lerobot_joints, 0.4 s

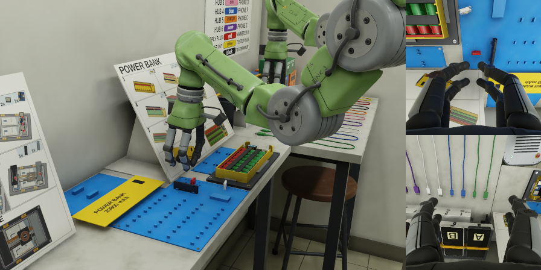R joints 52 -24 85 46 129 136 -13, 328 -514 144, 0 0 -100, 0 100 0, 126, tips 18 -74 147, 18 74 147, -18 74 147, -18 -75 146. L joints -33 3 22 84 131 129 68, 452 -34 53, 10 -2 -100, 14 99 0, 13, tips 18 15 147, 18 -15 146, -18 -15 147, -18 15 147. Torso joints 764. Base. Camera 127 829 420, 29 -90 -31, -95 -32 3
{"right_j1.pos": 52.0, "right_j2.pos": -23.7, "right_j3.pos": 84.6, "right_j4.pos": 45.9, "right_j5.pos": 129.2, "right_j6.pos": 135.6, "right_j7.pos": -12.6, "right_grip.pos": 100, "right_thumb_x.pos": 18.4, "right_thumb_y.pos": -74.1, "right_thumb_z.pos": 146.6, "right_index_x.pos": 18.4, "right_index_y.pos": 73.8, "right_index_z.pos": 146.7, "right_middle_x.pos": -18.4, "right_middle_y.pos": 73.8, "right_middle_z.pos": 146.7, "right_ring_x.pos": -18.4, "right_ring_y.pos": -74.7, "right_ring_z.pos": 146.2, "left_j1.pos": -33.2, "left_j2.pos": 3.1, "left_j3.pos": 21.7, "left_j4.pos": 83.7, "left_j5.pos": 131.2, "left_j6.pos": 129.4, "left_j7.pos": 67.9, "left_grip.pos": 11, "left_thumb_x.pos": 18.5, "left_thumb_y.pos": 14.8, "left_thumb_z.pos": 146.9, "left_index_x.pos": 18.4, "left_index_y.pos": -14.7, "left_index_z.pos": 146.4, "left_middle_x.pos": -18.4, "left_middle_y.pos": -14.7, "left_middle_z.pos": 146.8, "left_ring_x.pos": -18.4, "left_ring_y.pos": 14.5, "left_ring_z.pos": 146.6, "t1.pos": 763.9, "forward.pos": 0.0, "left.pos": 0.0, "turn_left.pos": 0.0}

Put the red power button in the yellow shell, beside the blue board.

{"right_j1.pos": 52.0, "right_j2.pos": -23.8, "right_j3.pos": 84.6, "right_j4.pos": 45.9, "right_j5.pos": 129.1, "right_j6.pos": 135.6, "right_j7.pos": -12.5, "right_grip.pos": 100, "right_thumb_x.pos": 18.4, "right_thumb_y.pos": -73.8, "right_thumb_z.pos": 146.7, "right_index_x.pos": 18.4, "right_index_y.pos": 73.6, "right_index_z.pos": 146.7, "right_middle_x.pos": -18.4, "right_middle_y.pos": 73.6, "right_middle_z.pos": 146.7, "right_ring_x.pos": -18.4, "right_ring_y.pos": -74.3, "right_ring_z.pos": 146.3, "left_j1.pos": -32.7, "left_j2.pos": 3.0, "left_j3.pos": 21.4, "left_j4.pos": 83.9, "left_j5.pos": 130.9, "left_j6.pos": 128.9, "left_j7.pos": 69.5, "left_grip.pos": 11, "left_thumb_x.pos": 18.5, "left_thumb_y.pos": 14.9, "left_thumb_z.pos": 146.9, "left_index_x.pos": 18.4, "left_index_y.pos": -15.1, "left_index_z.pos": 146.5, "left_middle_x.pos": -18.4, "left_middle_y.pos": -15.1, "left_middle_z.pos": 146.9, "left_ring_x.pos": -18.4, "left_ring_y.pos": 14.8, "left_ring_z.pos": 146.7, "t1.pos": 763.9, "forward.pos": 0.0, "left.pos": 0.0, "turn_left.pos": 0.0}
